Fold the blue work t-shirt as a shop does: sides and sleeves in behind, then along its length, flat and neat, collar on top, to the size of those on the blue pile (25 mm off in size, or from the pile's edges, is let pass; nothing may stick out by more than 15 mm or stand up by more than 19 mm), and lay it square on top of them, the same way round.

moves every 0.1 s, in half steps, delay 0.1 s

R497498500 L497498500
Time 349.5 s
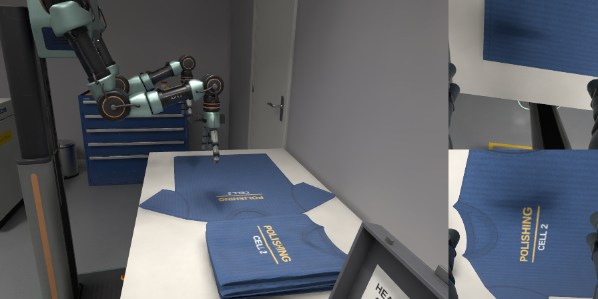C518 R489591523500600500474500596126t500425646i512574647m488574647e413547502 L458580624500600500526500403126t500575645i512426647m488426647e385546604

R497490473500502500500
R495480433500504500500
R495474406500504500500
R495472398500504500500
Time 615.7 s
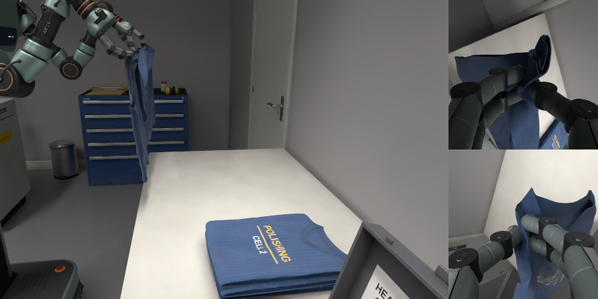C518 R424507517568572511441563450000t500492646i512506648m488511645e340529495 L401507657568572511572437471000t500509645i512495647m488495646e316530649

L496498501
hold
hold
hold
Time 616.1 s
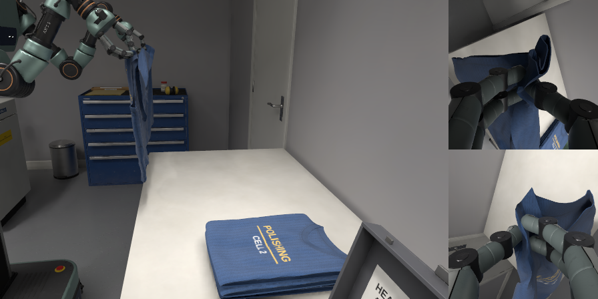C518 R424507517568572511441563450000t500492646i512506648m488511645e340529495 L401507657568572511572437471000t500509645i512495647m488495646e316530650

hold
hold
hold
hold
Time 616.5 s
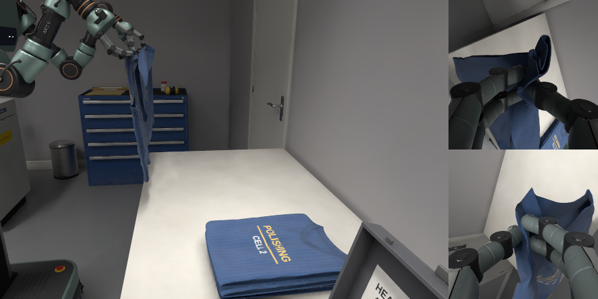C518 R424507517568572511441563450000t500492646i512506648m488511645e340529495 L401507657568572511572437471000t500509645i512495647m488495646e316530650

hold
hold
hold
R480526497498500507500 L482524498498498507500
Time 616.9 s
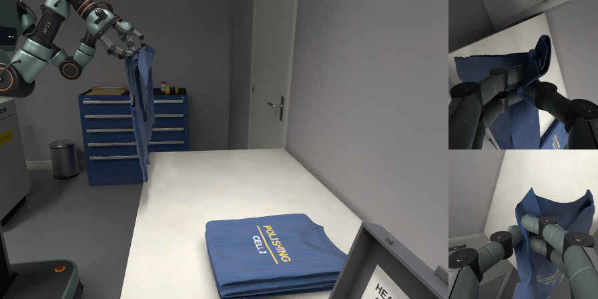C518 R424507517568572511441563450000t500492646i512506648m488511645e340529495 L401507657568572511572437471000t500509645i512495647m488495646e316530650

R463552496498502516500 L466552496497498514500
R461562496499502517500 L459564494495498515500
R461564496499502517500 L459564497495498515500
R463566496499502517500 L463564496494498517500
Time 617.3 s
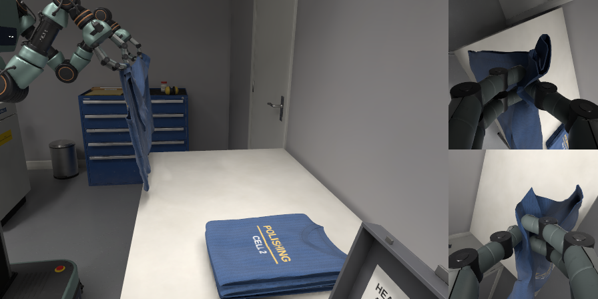C518 R418519516560579510434557450000t500492646i512506648m488511645e335533494 L395519657561579510578443474000t500509645i512495647m488495646e310534650

R468566498499502517500 L468566498495498518500
R473566498498502518500 L473568498497498517500
R476568498498502518500 L476568498495498515500
R476570498498502516500 L476570498495498515500
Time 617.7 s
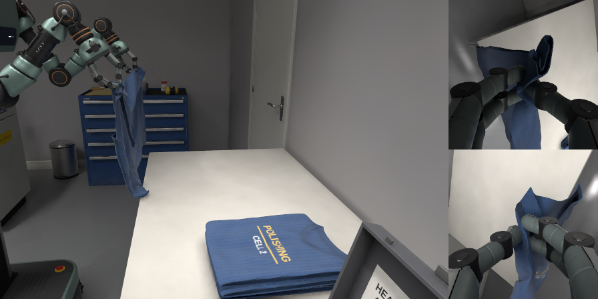C518 R411536516548587508426545451000t500492646i512506648m488511645e326539494 L388536656549587508586454477000t500509645i512495647m488495646e301539649

R479570498498502513500 L477570499497498514500
R480572499498500513500 L480572499498500513500
R480574499498500513500 L480572499498500513500
R483572499498502513500 L483572499498498513500
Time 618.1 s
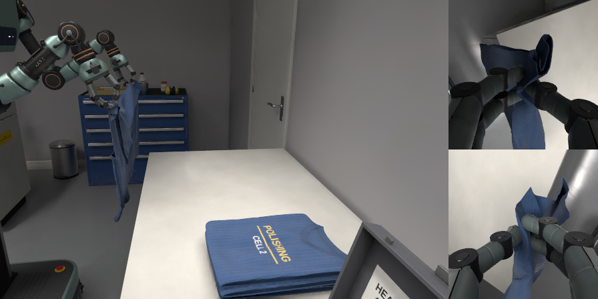C518 R407550516540591507422538451000t500492646i512506648m488511645e320542495 L384550656540591507590462478000t500509645i512495647m488495646e296542647

R484574498498502513500 L486574500498498513500
R486574500498502513500 L486576500498500513500
R487572498498500513500 L486574500497500511500
R489572500498500513500 L489572500497498511500
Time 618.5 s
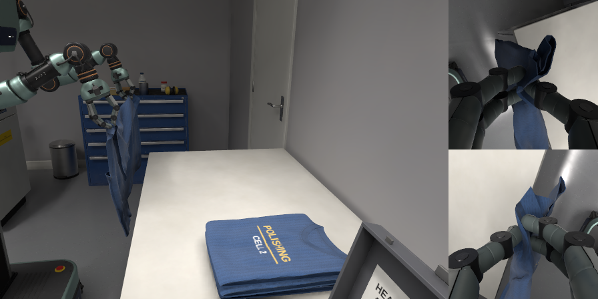C518 R404569515530595505417528451000t500492646i512506648m488512645e314545498 L380569656530595505594472480000t500509645i512495647m488495646e290545644

R492568500498502513500 L492566500498498513500
R494564500498502513500 L493564501498500513500
R496562501500500511500 L496562501498500513500
R496564501498500513500 L497564500498498513500
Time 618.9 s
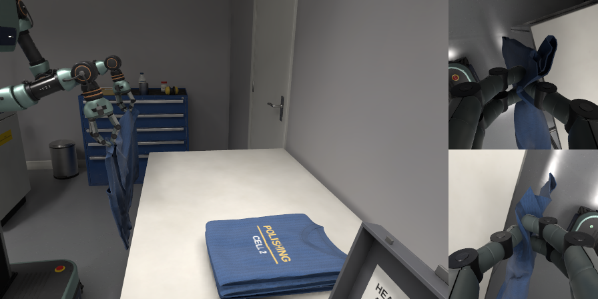C518 R402583516521598503415520451000t500492646i512506648m488512645e313545500 L379583656521598504596480481000t500509645i512495647m488495646e290545642

R496560498498502513500 L497560500498498513500
R496558498498502513500 L496560501498498513500
R496560498498502513500 L494558500498498513500
R497556500497500511500 L497556500497500511500
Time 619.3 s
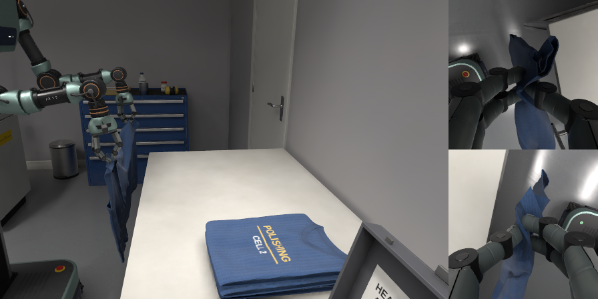C518 R402597516511599502413511452000t500492646i512506648m488512646e315545503 L379597656511599502598489482000t500508645i512495647m488495646e293545640

R497556500498500513500 L497556500497500511500
R497552500498502513500 L497554500500498511500
R499548499498502510500 L500548500500498511500
R499528499500500506500 L499528499
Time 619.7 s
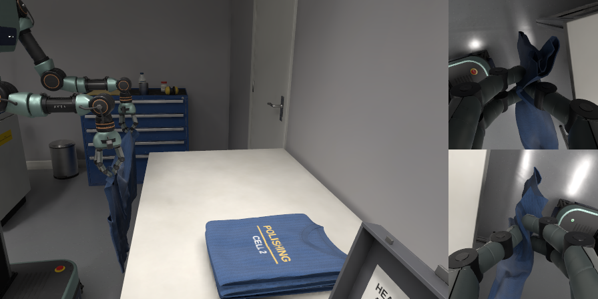C518 R401609516502600500412502453000t500492646i512506648m488512646e321543505 L378610656502600501599498483000t500508645i512495647m488495646e298543639

R497508500
L494498500500500500500
L496496501
hold
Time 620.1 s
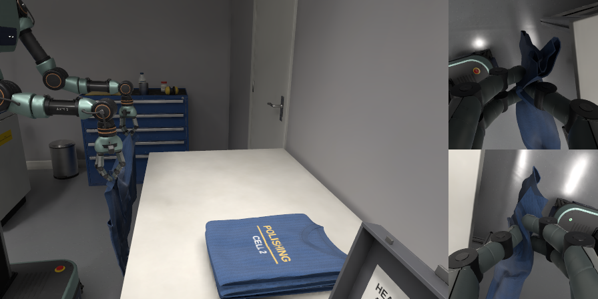C518 R401612515500600500412500452000t500492646i512506648m488512646e323542506 L378612656500600500599500483000t500508645i512495647m488495646e301542639

hold
hold
hold
L499496499
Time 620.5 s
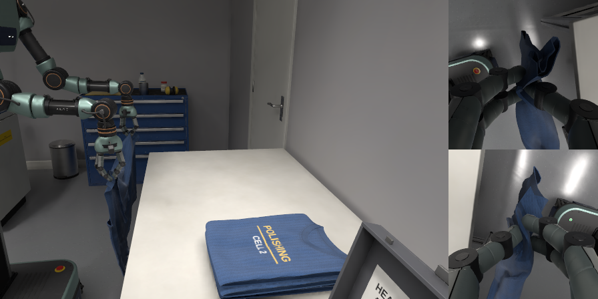C518 R401612516500600500412500452000t500492646i512506648m488512646e323542506 L379612656500600500599500483000t500508645i512495647m488495646e301542639

L499496499
hold
hold
hold
hold
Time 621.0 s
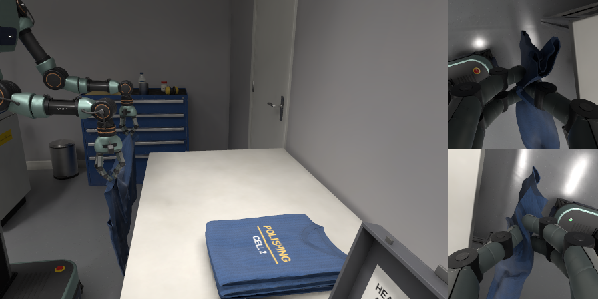C518 R401612516500600500412500452000t500492646i512506648m488512646e322542506 L379612656500600500599500483000t500508645i512495647m488495646e301542639

hold
hold
hold
hold
B502498501
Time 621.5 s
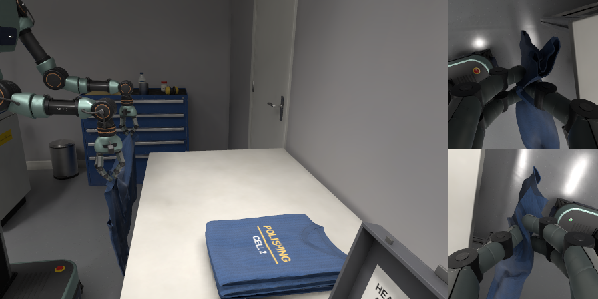C518 R401612516500600500412500452000t500492646i512506648m488512646e322542506 L379612656500600500599500483000t500508645i512495647m488495646e301542639

B510491504
B521480508
B530471511
B534468513
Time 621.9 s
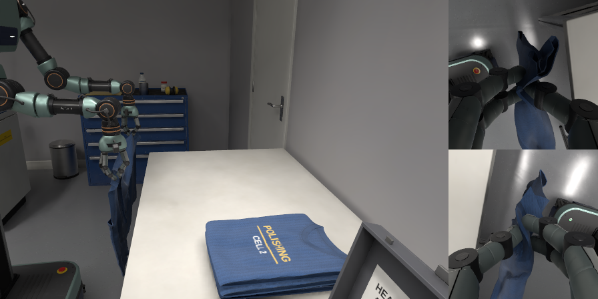C518 R408611514501600500413501451000t500492646i512506648m488512646e328542504 L383612654501600500599499485000t500508645i512495647m488495646e305542637

B529473511
B520482507
hold
B504500501
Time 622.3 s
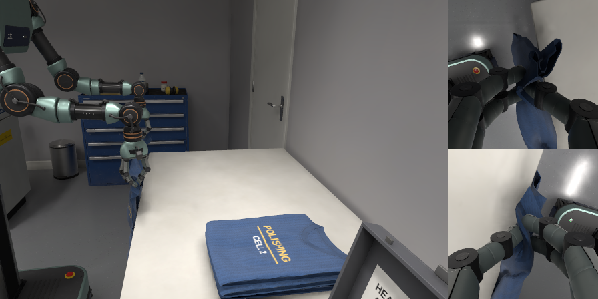C518 R425614507499600501414500448000t500492646i512506648m488512646e344542496 L397613646499600501599501488000t500508645i512495647m488495646e317542628

B509501500
B518500500
B526498500
B533497500
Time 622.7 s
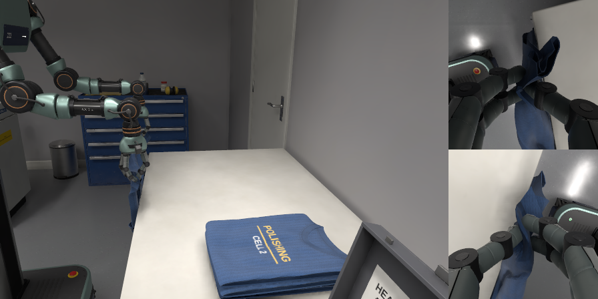C518 R426611511501600500414501448000t500492646i512506648m488512646e348542497 L397611650501600500599499488000t500508645i512495647m488495646e321542629

B539497501
B545497501
B549497501
B552497501
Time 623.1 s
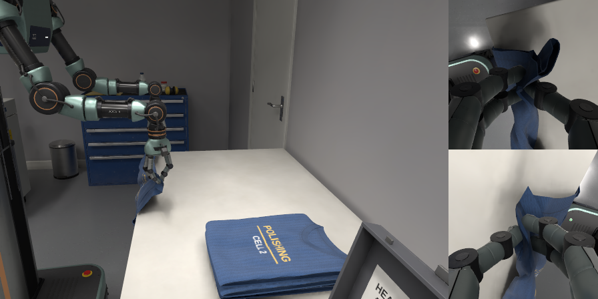C518 R446612513500600500414500448000t500492646i512506648m488512646e365542499 L417612652500600500599500488000t500508645i512495647m488495646e338542631

B557497501
B559497501
B561496501
B561496501
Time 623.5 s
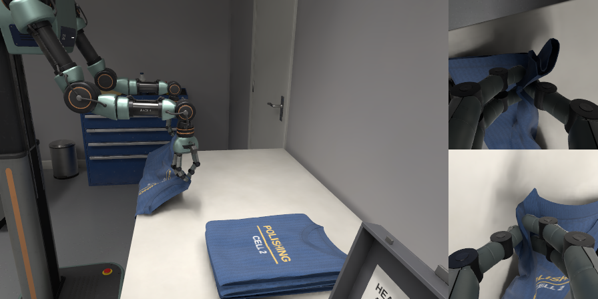C518 R471612517500600500415500448000t500492646i512506648m488512646e390542503 L441612656500600500599500488000t500508645i512495647m488495646e362542635

B561497501
B562497501
B559496501
B558496501
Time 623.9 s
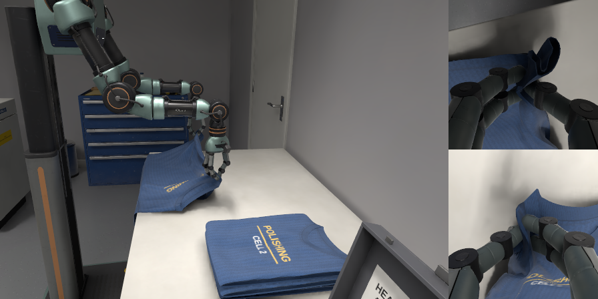C518 R498612522500600500415500448000t500492646i512506648m488512646e416542508 L467612661500600500599500488000t500508645i512495647m488495646e388542639

B555497501
B550497501
B546497500
B540498500
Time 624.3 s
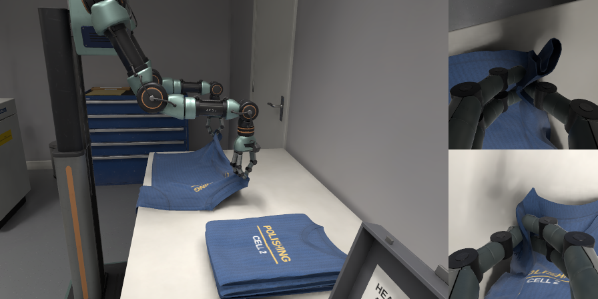C518 R524612526500600500415500447000t500492646i512506648m488512646e445542512 L494612665500600500599500489000t500508645i512495647m488495646e417542644

B533498501
B528498501
B521499500
B514500500
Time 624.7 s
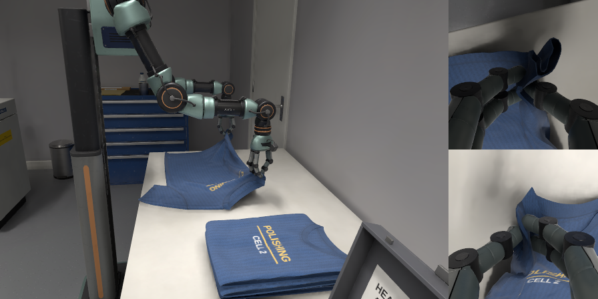C518 R535612528500600500415500447000t500492646i512506648m488512646e455542514 L505612667500600500599500489000t500508645i512495647m488495646e426542646

B507500500
hold
hold
hold
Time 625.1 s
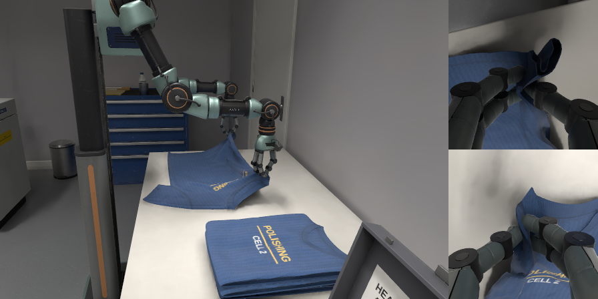C518 R538612529500600500415500447000t500492646i512506648m488512646e459542515 L507612667500600500599500489000t500508645i512495647m488495646e430542646

hold
hold
hold
L497498500
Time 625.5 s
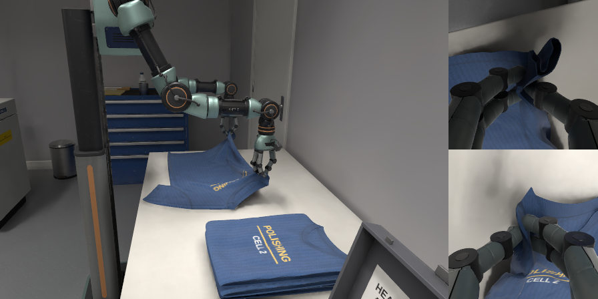C518 R538612529500600500415500447000t500492646i512506648m488512646e460542515 L507612667500600500599500489000t500508645i512495647m488495646e431542646

hold
hold
hold
hold
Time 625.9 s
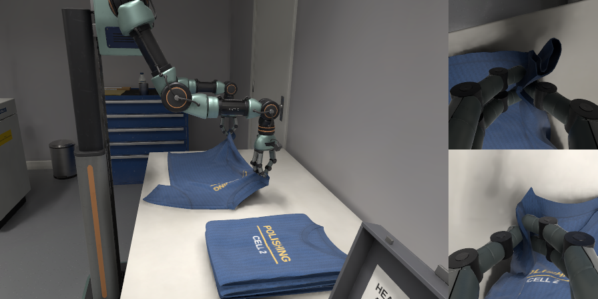C518 R538612529500600500415500447000t500492646i512506648m488512646e459542515 L507612667500600500599500489000t500508645i512495647m488495646e430542646

hold
hold
hold
hold
R496496498
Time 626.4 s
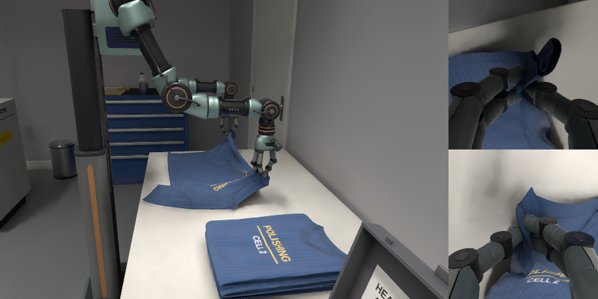C518 R538612529500600500415500447000t500492646i512506648m488512646e460542515 L507612667500600500599500489000t500508645i512495647m488495646e431542646

Re501510499 Le503508500
Re501518499 L499496499e501518501
Re501524499 Le501524501
Re501528499 Le500528503
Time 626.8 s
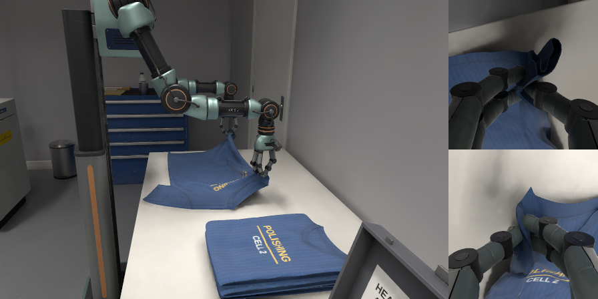C518 R537612529500600500415500447000t500492646i512506648m488512646e459544514 L507612667500600500599500489000t500508645i512495647m488495646e430544646

Re501532499 Le501532504
Re504534499 Le501534504
Re504536499 Le503536503
Re506538497 Le504538504
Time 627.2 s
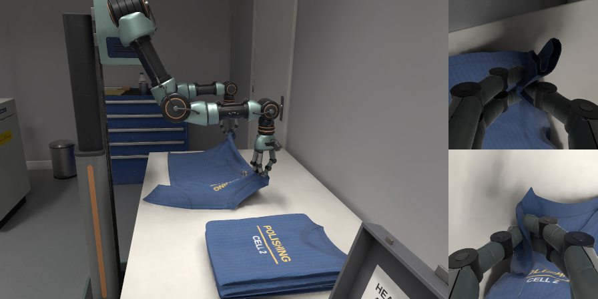C518 R538612529500600500415500447000t500492646i512506648m488512646e459551514 L507612667500600500599500489000t500508645i512495647m488495646e429551647

Re507538499 Le505538506
Re507536499 Le507536504
Re508536500 Le507536504
Re510536499 Le508536506
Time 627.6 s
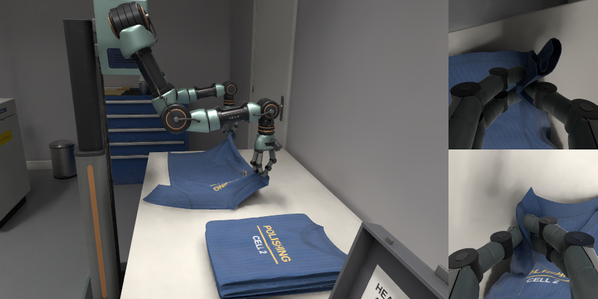C518 R538612528500600500415500447000t500492646i512506648m488512646e459560513 L507612667500600500599500489000t500508645i512495647m488495646e430560648

Re508532500 L499498501e508532506
Re510526502 Le508526503
Re508520500 Le508520503
R497500500e507516502 Le507516502
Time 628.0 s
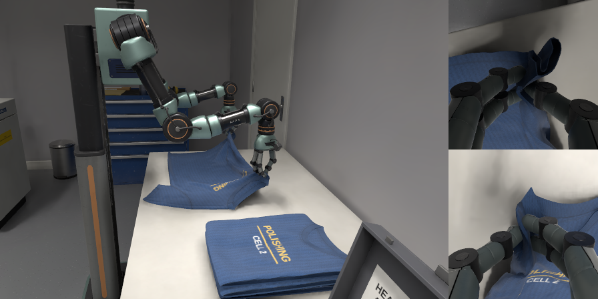C518 R538612528500600500415500447000t500492646i512506648m488512646e460567513 L507612667500600500599500489000t500508645i512495647m488495646e430567649

Re507510502 L499500499
hold
hold
hold
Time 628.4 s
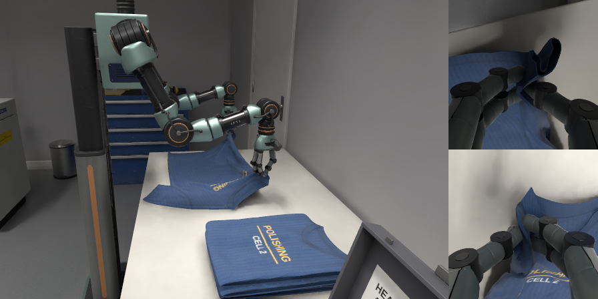C518 R538612528500600500415500447000t500492646i512506648m488512646e461570513 L507612667500600500599500489000t500508645i512495647m488495646e431570649

hold
R511516500500500503500 L508516500500500503500
R524534502498500504500 L521532502498500504500
R531538504498500504500 L530538502498500504500
R530536502498500504500 L528536504498500504500
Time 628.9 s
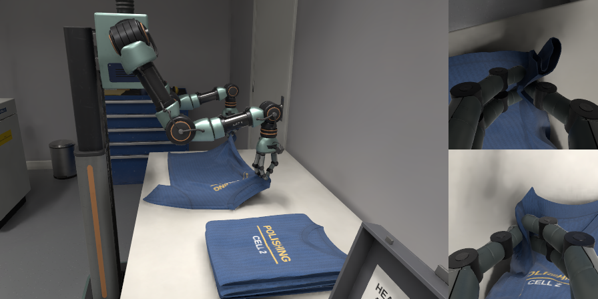C518 R540616529498600500415498447000t500492646i512506648m488512646e464568514 L509616667498600500599502489000t500508645i512495647m488495646e434568648

R524532502498500504500 L523532504498500504500
R518528502498500504500 L517528503498500504500
R516526502498500504500 L514526503500500506500
R516524502498500504500 L514524503
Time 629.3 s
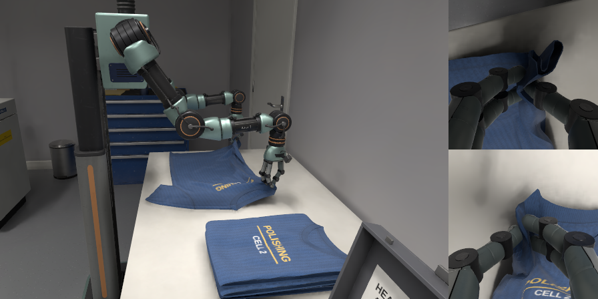C518 R546623529494600499415494447000t500492646i512506648m488512646e470564517 L515623668494600498599506489000t500508645i512495647m488495646e441565648

R516524502498500504500 L514524503498500504500
R513524502500500506500 L514522503500500506500
R513522502500500506500 L514520503500500506500
R510518502498500504500 L510520502498500504500
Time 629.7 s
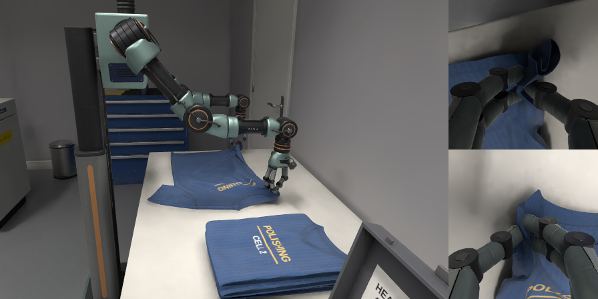C518 R549629530490599498416490447000t500492646i512506648m488512646e477559519 L518629669490599498599510488000t500508645i512495647m488495646e448559649

R507516502498500504500 L508518503498498504500
R504514502498500504500 L504514502498498504500
L501506501500500503500
L497500500
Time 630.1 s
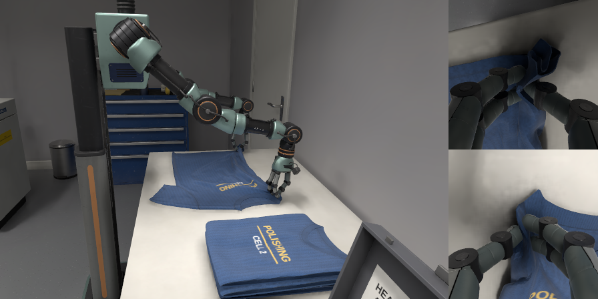C518 R552634530486599497416486447000t500492646i512506649m488512646e484552521 L521634670486599496598514489000t500508645i512495647m488495646e456552650

hold
hold
R497498500
hold
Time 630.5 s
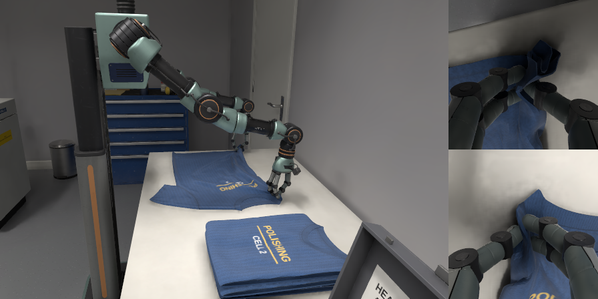C518 R552634530486599497416486447000t500492646i512506649m488512646e485552521 L521634670485599497598514489000t500508645i512495647m488495646e456552650

hold
L494498500
hold
hold
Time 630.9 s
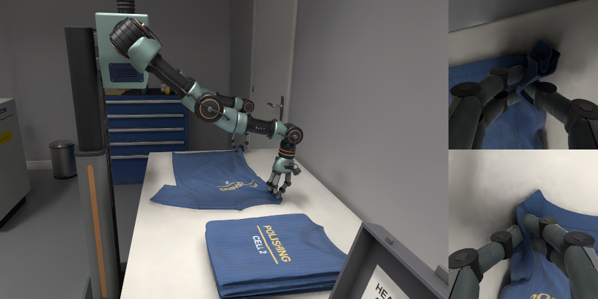C518 R552634530486599497416486447000t500492646i512506649m488512646e485551521 L521634670485599497598514489000t500508645i512495647m488495646e456552650

hold
Rt500528482i500474485m500482491 Li500523488m500521489
Rt500516490i500486491m500491495 L497498500500500497500t500485491i500511493m500509494
Rt500491498i500510498m500509500 L497496500t500509499i500488499m500487500
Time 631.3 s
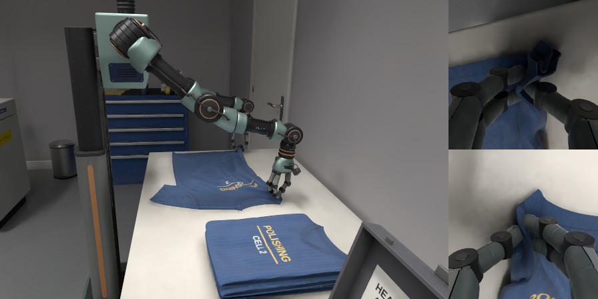C518 R552634530486599497416486447000t500492646i512507649m488512646e485551521 L521634670485599497598514489000t500508645i512495647m488495646e456552650

R497494500500500497500t500475500i500521498m500522501 L497496500500500497500t500526500i500472499m500479500
R499494499t500470501i500529500m500524502 L499496499t500529501i500472500m500471500
R499496499500500497500t500478501i500523500m500517501 L499496499501500499500i500478501
R500496500t500491500i500512500m500507500 L501494499501500499500t500508500i500491500m500487500
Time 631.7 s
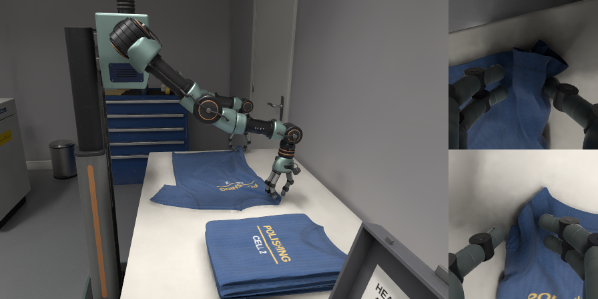C518 R552634530487599497416487447045t500468646i512528647m488531647e484552521 L521634670487599497599513489044t500532645i512470646m488473646e454554650

R500496500501500499500 L501494499500500497500m500496500
R500494500 L500494500500500497500
R500492500502500496500 L500494503500500497500
R504490502502500493500 L504492502502500493500
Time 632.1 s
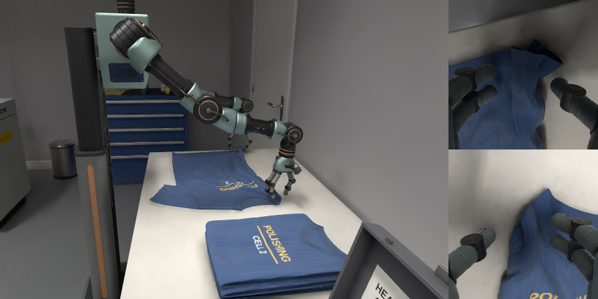C518 R553633531488599497416489447055t500463645i512535647m488535647e484552521 L522633670489599497599511489054t500537645i512465646m488465646e454554650

R506490503502502493500t500501500 L507490502503500492500
R511486503502500490500 L508488500503500492500
R511486503502500490500 L513484502502500490500
R510482502502500490500 L510482502502500490500
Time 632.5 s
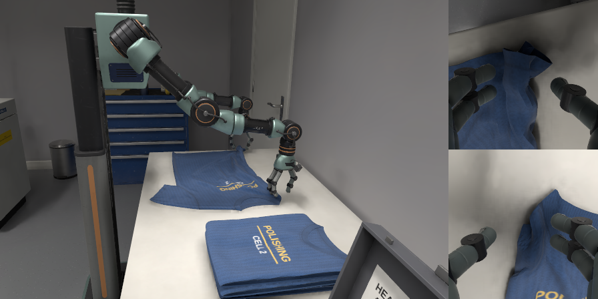C518 R556631531495600499415495447054t500464646i512535647m488535647e482555520 L524631671495600499599505489054t500537645i512465646m488465646e452556649

R507478502502500490500 L506478503502500490500
R500474500502500493500 L500474500502500493500
R494470500503500494500 L496470498500500494500
R493462498502500496500 L494462497500500494500
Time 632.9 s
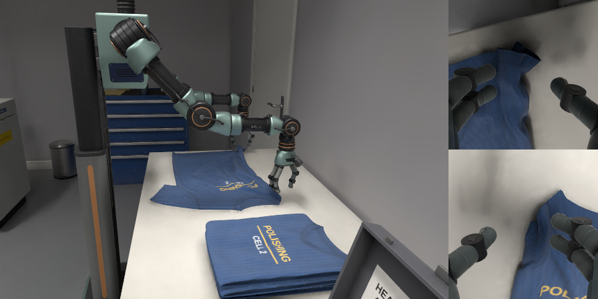C518 R557627532501600500415500447054t500464646i512535647m488535647e479558519 L526627671501600500599499489054t500537645i512465646m488465646e449559649

R490456498502500496500 L490456498502500496500
R487450498502500496500 L487450498502500496500
R486452497500500497500 L486452497
R489468497500500497500 L489468497
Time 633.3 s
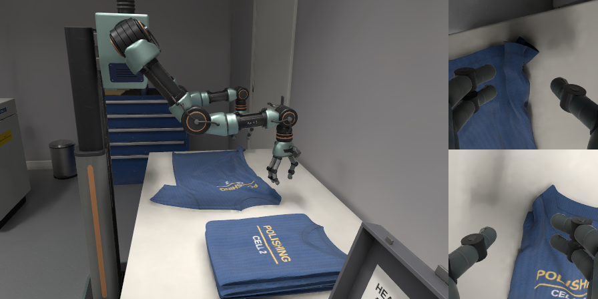C518 R556617531504600501415504448054t500464646i512535647m488535647e475561517 L524617671504600501599496489054t500537645i512465646m488465646e445562649

L494490500500500500500
hold
hold
L499498499
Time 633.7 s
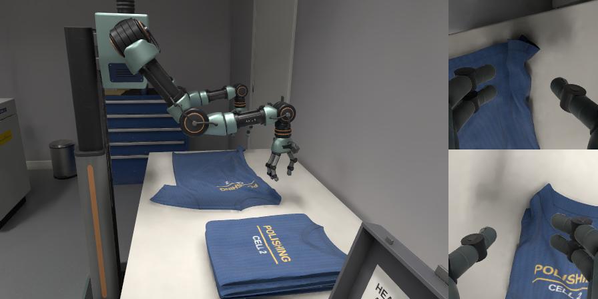C518 R555615531505600501415505448054t500464646i512535647m488535647e473562517 L523615671505600501599496489054t500537645i512465646m488465646e443563649

hold
hold
L499498499
hold
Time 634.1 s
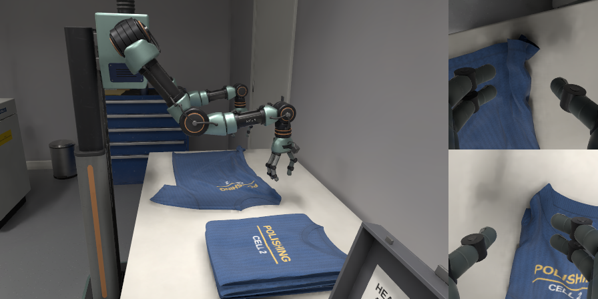C518 R555615531505600501415505448054t500464646i512535647m488535647e473562517 L523615670505600501599496489054t500537645i512465646m488465646e444563649

hold
hold
B499500500
B492500500
B480500500
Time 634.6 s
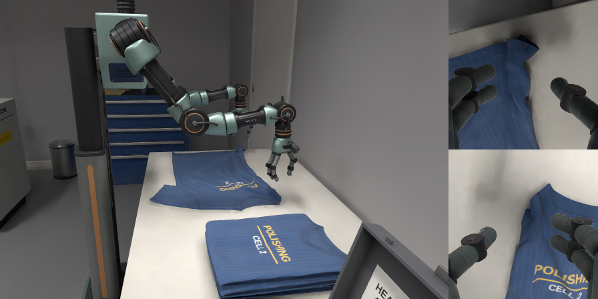C518 R555615531505600501415505448054t500464646i512535647m488535647e473562517 L523615670504600501599496489054t500537645i512465646m488465646e444563649

B465500500
B453500500
B445500500
B441500500
